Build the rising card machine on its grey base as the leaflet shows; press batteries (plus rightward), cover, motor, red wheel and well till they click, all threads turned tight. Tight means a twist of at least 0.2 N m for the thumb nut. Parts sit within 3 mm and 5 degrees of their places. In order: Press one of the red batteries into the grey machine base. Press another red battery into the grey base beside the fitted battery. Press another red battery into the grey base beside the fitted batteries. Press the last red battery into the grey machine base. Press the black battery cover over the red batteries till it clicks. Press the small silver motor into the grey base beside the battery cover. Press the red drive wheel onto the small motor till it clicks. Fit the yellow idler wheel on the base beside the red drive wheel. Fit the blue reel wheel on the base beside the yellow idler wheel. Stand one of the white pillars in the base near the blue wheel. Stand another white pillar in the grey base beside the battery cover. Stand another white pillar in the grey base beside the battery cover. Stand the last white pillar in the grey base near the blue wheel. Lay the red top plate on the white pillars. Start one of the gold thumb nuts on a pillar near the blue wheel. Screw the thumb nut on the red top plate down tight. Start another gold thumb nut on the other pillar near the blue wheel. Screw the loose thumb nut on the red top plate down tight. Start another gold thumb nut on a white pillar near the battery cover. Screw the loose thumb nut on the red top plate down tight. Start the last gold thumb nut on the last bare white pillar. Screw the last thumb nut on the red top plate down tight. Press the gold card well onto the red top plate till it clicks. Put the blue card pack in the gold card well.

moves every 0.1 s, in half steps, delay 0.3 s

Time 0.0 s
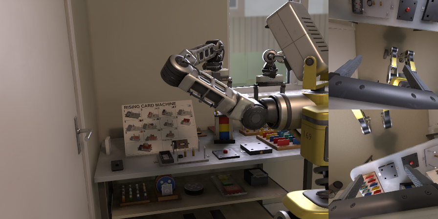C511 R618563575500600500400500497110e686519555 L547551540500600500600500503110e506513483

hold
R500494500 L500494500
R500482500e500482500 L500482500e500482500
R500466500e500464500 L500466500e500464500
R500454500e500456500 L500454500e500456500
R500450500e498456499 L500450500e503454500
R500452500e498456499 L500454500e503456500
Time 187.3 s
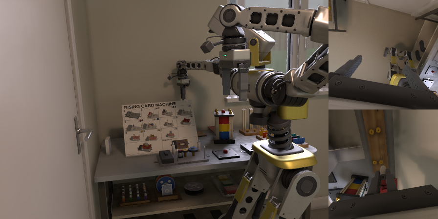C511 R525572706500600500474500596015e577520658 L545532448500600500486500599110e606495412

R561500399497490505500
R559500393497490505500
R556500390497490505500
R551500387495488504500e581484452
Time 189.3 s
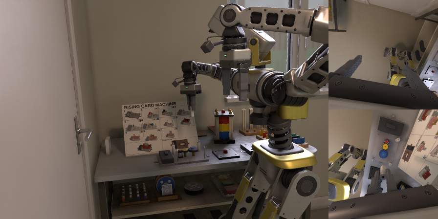C511 R527571599503600495440506580015e573527658 L545532447500600500486500599110e606495412

R437578442506488501500e430534456
R456600460509488498500e454530464
R474610477508486501500e482532481
R487600490504488502500
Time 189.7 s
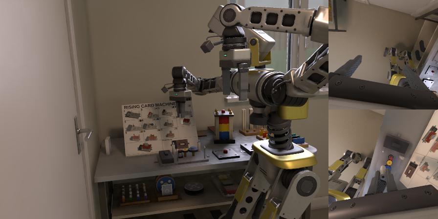C511 R512579585500600494434504575015e546548649 L545532447500600500486500599110e606495412

R498574497501492502500
R500546500500494503500
R501520502
hold
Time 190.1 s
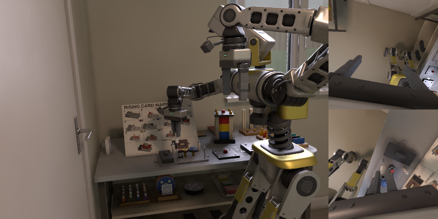C511 R507601580501600500428501570015e540555643 L545532447500600500486500599110e606495412

R500500500
hold
R500502500
R500508500
R498516501
R500520500
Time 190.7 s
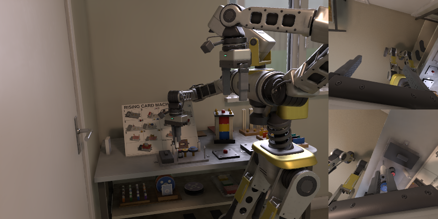C511 R507605580500600500427500568015e541556644 L545533447500600500486500599110e606495412

R500526500
R500536500
R500546500
R500550500
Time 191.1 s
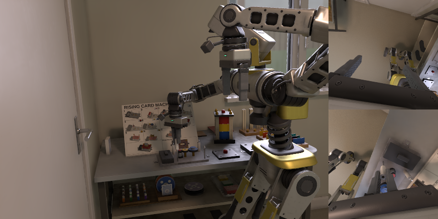C511 R507607580500600500427500568015e542557644 L545532447500600500486500599110e606495412

R500548500
R500542500
R500530500
R500514500
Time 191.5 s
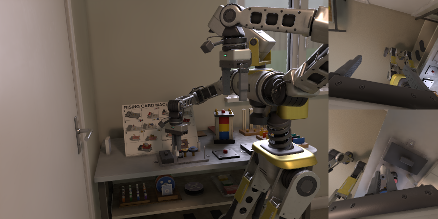C511 R507617580500600500427500568015e543560643 L545532447500600500486500599110e606495412

hold
hold
R500502500500500500510
R500502500500500500509
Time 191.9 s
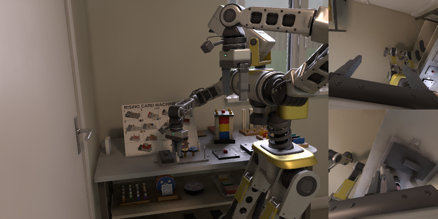C511 R507623580500600500427500568015e543563642 L545532447500600500486500599110e606495412

hold
hold
R500498500
R500480500
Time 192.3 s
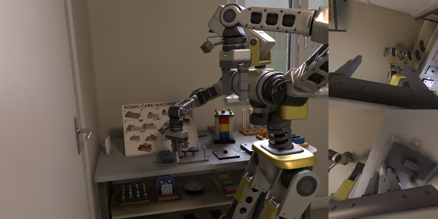C511 R507624580500600500427500568024e543563642 L545533447500600500486500599110e606495412

R498454501
R500422503
R501394504499500498500
R503380510498500497500
R502376516496500495505
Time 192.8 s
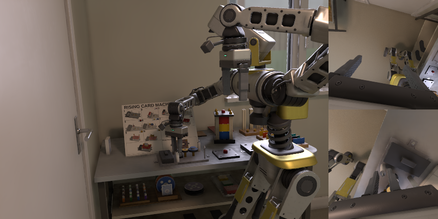C511 R507617580500600500427500568024e543561643 L545532447500600500486500599110e606495412

R504374525493502501500
R506376533486500508500
R508384552483500511500
R510396571484500512500
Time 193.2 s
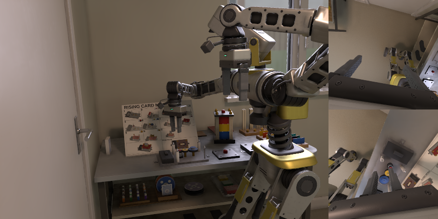C511 R507590583501600497427503568029e542553645 L545533447500600500486500599110e606495412

R513422591489500511500
R518450610496500511500
R519476622500502510500e643430520
R519492625503502510500
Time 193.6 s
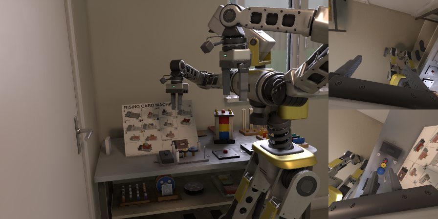C511 R509566596492599486427504568029e554540654 L545533447500600500486500599110e606495412

R519500628505502513500
R520500629507502515500
R520500629510500510500
R519500628512500503500e540492489
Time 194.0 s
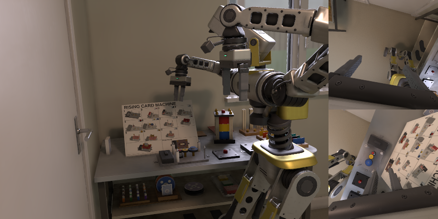C511 R513561623483598486427498569029e584525658 L545532447500600500486500599110e606495412

R517502626513502497500e515500496
R519502628513502495500e500500500
R519500628512500493500
R519500628511500491500
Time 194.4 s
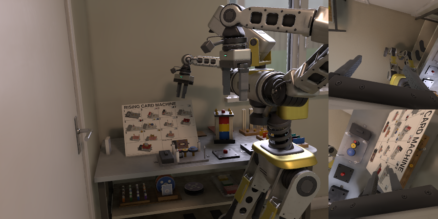C511 R517561651478597493428489569029e600519655 L545532447500600500486500599110e606495412

R517504626511500489500
R517510626510500487500
R517522619505500484500
R514536609501500482500
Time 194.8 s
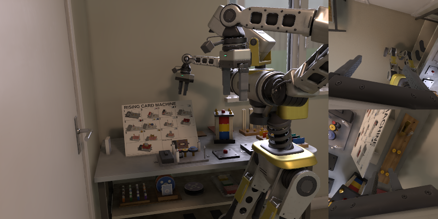C511 R522561680483598501428487568029e599519655 L545533447500600500486500599110e606495412

R508546572498500481500
R501546534495500484500
R499530511495500491500
hold
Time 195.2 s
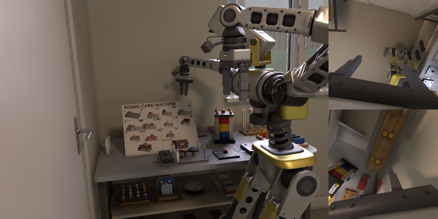C511 R526567704494600502427494568029e586522658 L545532448500600500486500599110e606495412

hold
hold
hold
hold
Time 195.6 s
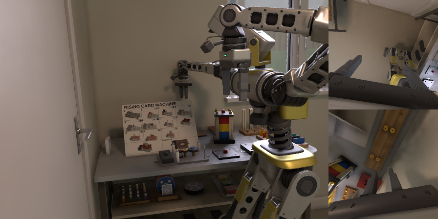C511 R526572707500600500427500568029e579525658 L545532447500600500486500599110e606495412

hold
R497500500
hold
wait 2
B502500500
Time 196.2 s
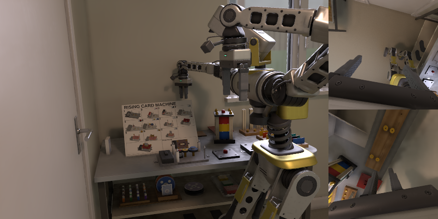C511 R525572707500600500427500568029e578525659 L545532447500600500486500599110e606495412

B510500501
B522500501
B534500502
B545500503
B553500503
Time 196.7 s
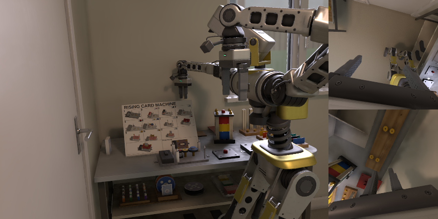C511 R524572707499600500427500568029e577526658 L544532447500600500486500599110e604495412

B559500503
B562500504
B562501504
B560501504
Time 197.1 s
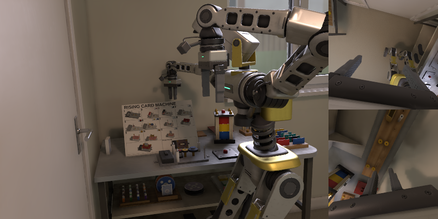C511 R504572704500600500426500568029e557526655 L526532444500600500485500599110e587495410

B556500504
B549500503
B539500502
B528500502
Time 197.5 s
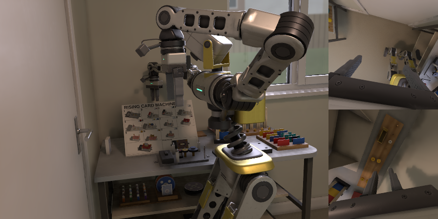C511 R475572698500600500426500567029e529526651 L500533439500600500484500599110e561495405

B516500501
hold
hold
hold
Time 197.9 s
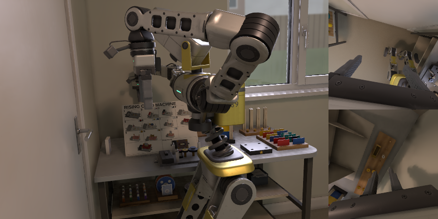C511 R455572695500600500425500566029e510526648 L482533436500600500483500599110e544495403

hold
hold
hold
hold
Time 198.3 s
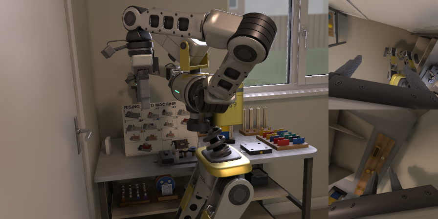C511 R455572695500600500425500566029e509526648 L482532436500600500483500599110e543495402

R507504502
R514516505
R512556503500502500500
R506596501
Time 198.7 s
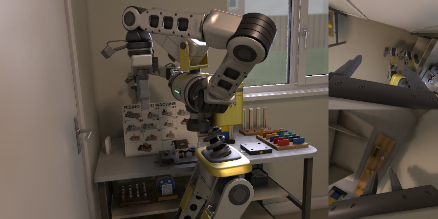C511 R454572695500600500425500566029e509526648 L481532436500600500483500599110e543495402

R501616502500502500500
R501618502500502500500
R503614500500502500500
R502606499500502500500
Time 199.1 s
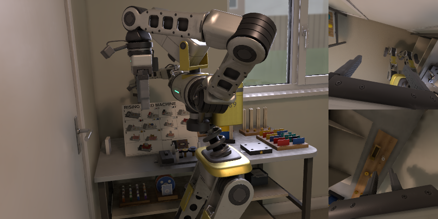C511 R456587695500600500426500567029e511525648 L481532436500600500483500599110e543495402

R500580500
R500550500
R500522500
hold
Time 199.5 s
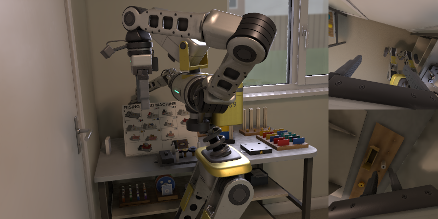C511 R457611695500600499427501568029e506531648 L481532436500600500483500599110e543495402

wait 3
R501500502500502500500
R503500500
hold
hold
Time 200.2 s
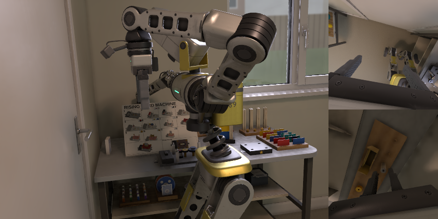C511 R457616695500600500427500568029e503533648 L481532436500600500483500599110e543495402

hold
R498516501
R498534501
R500540500
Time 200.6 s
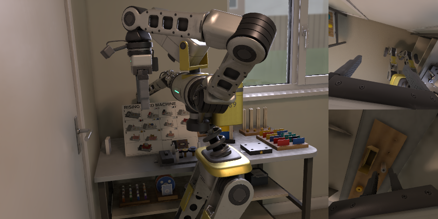C511 R457616695500600500427500569029e503533648 L481532436500600500483500599110e543495402

R500534500
R500520500
hold
hold
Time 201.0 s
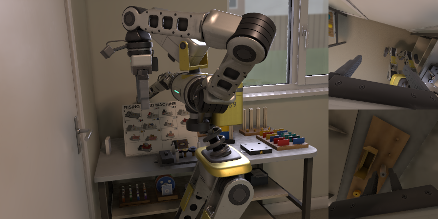C511 R457623695500600499427500569029e500536647 L481532436500600500483500599110e543495402

R499500498500500500471
hold
R500500500
hold
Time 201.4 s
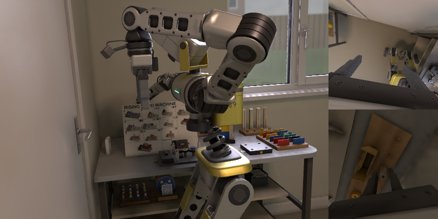C511 R457624695500600500427500569028e499537647 L481532436500600500483500599110e543495402

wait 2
R500482500
R500462500
R500438500
R500420500
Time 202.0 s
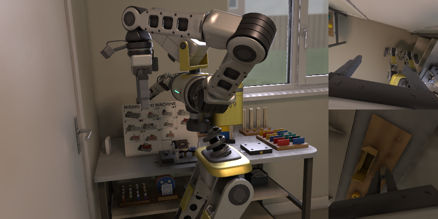C511 R457624695500600500427500569015e499537647 L481532436500600500483500599110e543495402

R500402500
R500394500
R500390500e527482500
R502392499
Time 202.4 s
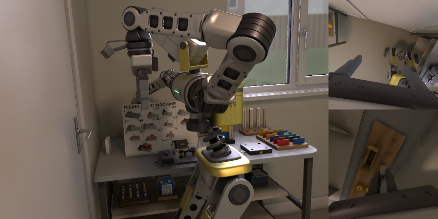C511 R457611695500600500427500569015e505531648 L481532436500600500483500599110e543495402

R500400500500500500500
R500412500
R500436500
R500460500
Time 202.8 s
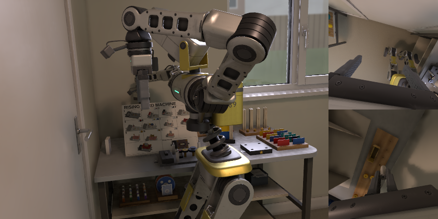C511 R457587695500600500427500569015e511526648 L481532436500600500483500599110e543495402

R500482500
R500496500
hold
hold
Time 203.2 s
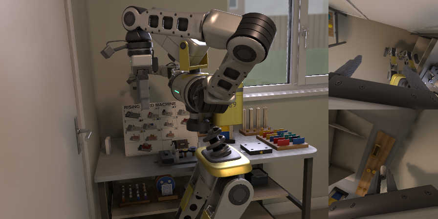C511 R457572695500600500427500569015e511524648 L481533436500600500483500599110e543495402

hold
B499500500
B494500500
B486500499
B475500499
B465500499
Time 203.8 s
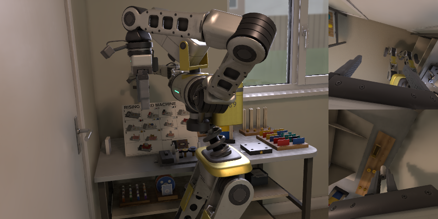C511 R457572695500600500427500569015e511524648 L481533436500600500483500599110e543495402

B457500499
B450500498
B443500498
B438500498
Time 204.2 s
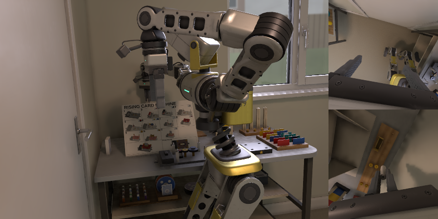C511 R470572698500600500427500569015e521524649 L493533438500600500484500599110e553495404

B435500498
B434500497
B434500497
B435501498
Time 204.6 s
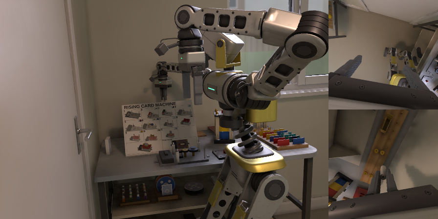C511 R496572702500600500428500569015e546524653 L518532442500600500484500599110e576495408

B438501498
B442500498
B448500498
B456500498
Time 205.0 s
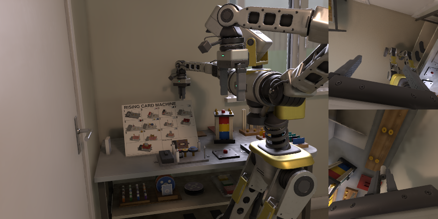C511 R526572707500600500428500570015e576524658 L547532447500600500485500599110e604495412

B464500498
B473500499
B483500500
B493500500
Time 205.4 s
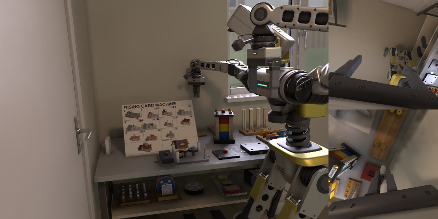C511 R549572711500600500429500570015e600524662 L568532451500600500486500599110e627495416

hold
hold
hold
hold
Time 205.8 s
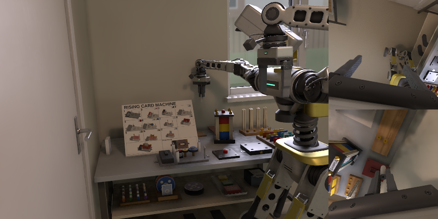C511 R556572712500600500429500570015e608524663 L574532452500600500486500599110e635495417

hold
hold
R498476497505500506500
R494450489511500514500
R482428463514500522500
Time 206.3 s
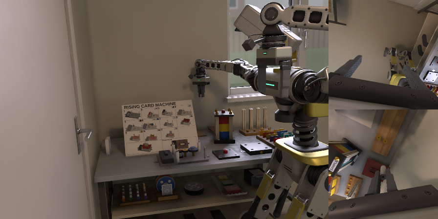C511 R555572712500600500429500570015e608524663 L574532452500600500486500599110e634495417

R464424437512500526500
R450440412504498525500
R445462396494498522500
R443482387491498517500e508510501
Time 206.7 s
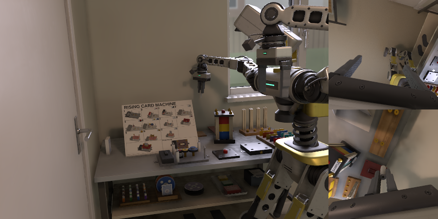C511 R554562708490599507430488570015e616520662 L574532452500600500486500599110e634495417

R445494383487498513500
R449500378485496509500
R457500376483496508500
R466500375483496508500
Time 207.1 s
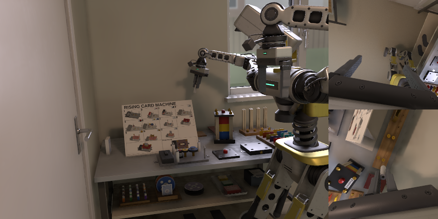C511 R542553687474596507432477569015e622519661 L574533452500600500486500599110e634495417

R474500371482496506500
R484500371482496503500
R492500369483496501500
R501500370483496498500e465520507
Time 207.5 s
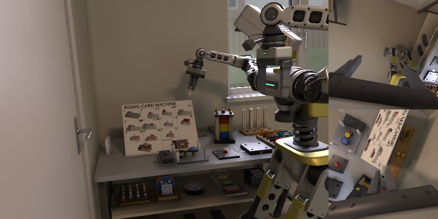C511 R533553660468595496432480570015e620520661 L574532452500600500486500599110e634495417

R511502370485496494500e452526507
R518504373489496483500
R523510373495496474500
R527530381505498471500
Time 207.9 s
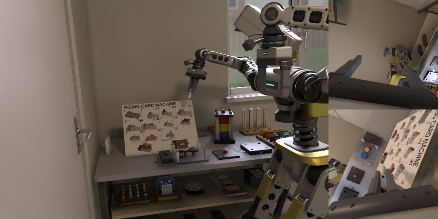C511 R531553631468593484430488570015e614523662 L574532452500600500486500599110e634495417

R526556394511498471500e362572463
R524582413514498476500e396560457
R520604434518500481500e427554461
R514616453519500485500
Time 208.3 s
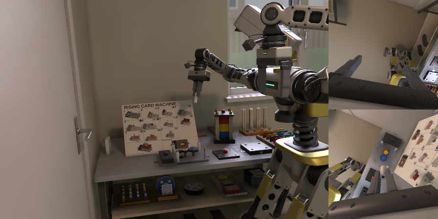C511 R536556604484597481428501569015e590535661 L574532452500600500486500599110e634495417

R510620467517498489500
R507620479510498497500
R504612489506500501500
R502584496502500503500
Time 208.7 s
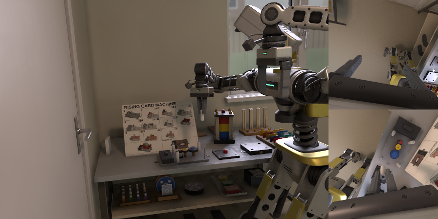C511 R541577588499600494428503569015e572548652 L574533452500600500486500599110e634495417

R500556500
R500528500
hold
hold
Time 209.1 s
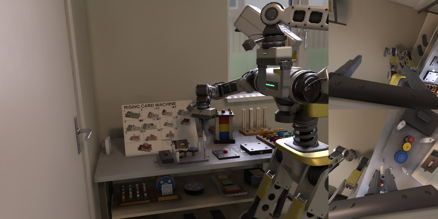C511 R542601585500600500427500569015e572557650 L574532452500600500486500599110e634495417

hold
hold
hold
R498500501
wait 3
